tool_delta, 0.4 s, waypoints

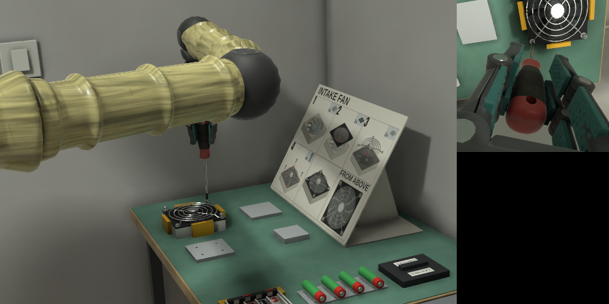R -85 426 1613, 0 100 1, -100 0 7, 31. Base. Camera 631, -2 28 96, 100 6 0

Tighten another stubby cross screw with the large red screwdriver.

R497498500500500412469 B500500500
